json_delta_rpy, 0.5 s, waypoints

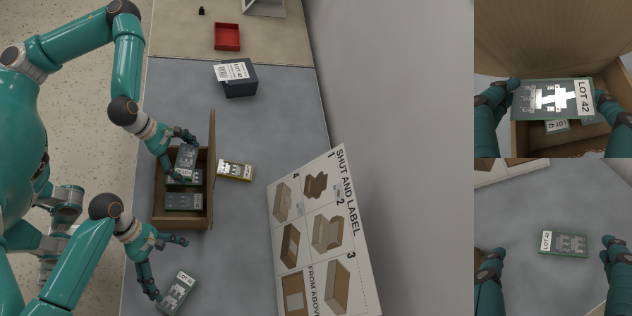R 530 -314 91, 57 -33 -75, -43 -90 7, 126, tips 0 -76 146, 12 74 147, -12 74 146. L 563 -23 127, 66 -10 -74, -23 -97 -7, 101, tips 0 62 146, 12 -52 147, -12 -59 147. Base. Camera 559 -571 1045, 13 52 -85, 99 -4 13

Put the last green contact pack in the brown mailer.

{"right": {"position": {"x": -3.9, "y": -23.0, "z": -19.4}, "rotation": {"roll": 0.6, "pitch": -0.1, "yaw": -4.2}, "thumb": {"thumb_x": 0.0, "thumb_y": -0.6, "thumb_z": -0.6}, "index": {"index_x": 0.0, "index_y": -0.1, "index_z": 0.1}, "middle": {"middle_x": 0.0, "middle_y": 0.3, "middle_z": 0.6}}, "left": {"position": {"x": 5.0, "y": -41.9, "z": -3.1}, "rotation": {"roll": -0.3, "pitch": -0.1, "yaw": 8.1}, "grip": 0.68, "thumb": {"thumb_x": 0.0, "thumb_y": -19.6, "thumb_z": 1.5}, "index": {"index_x": 0.0, "index_y": 16.2, "index_z": -0.1}, "middle": {"middle_x": 0.0, "middle_y": 17.7, "middle_z": 0.9}}, "base": {"forward": 0.1, "left": -0.1, "turn_left": 0.0}}
